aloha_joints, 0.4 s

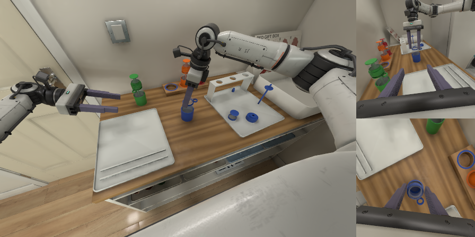R joints 89 46 -82 90 -89 86 -10, 535 -214 983, 11 16 -98, 81 -58 0, 58. L joints 71 28 -64 42 -42 87 -90, 581 86 1017, -14 -94 -32, -99 15 0, 72. Torso joints 376. Base. Head -20 49. Camera 143 -27 1342, 62 -23 -75, -34 -94 0
[1.237, 0.481, -1.121, 0.741, -0.730, 1.516, -1.579, 0.57, 1.555, 0.798, -1.433, 1.578, -1.547, 1.507, -0.168, 0.45, 0.376, 0.000, 0.000, 0.000, -0.351, 0.849]

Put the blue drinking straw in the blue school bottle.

[1.240, 0.484, -1.120, 0.762, -0.731, 1.504, -1.563, 0.57, 1.565, 0.798, -1.427, 1.573, -1.539, 1.521, -0.171, 0.52, 0.376, 0.000, 0.000, 0.000, -0.351, 0.849]
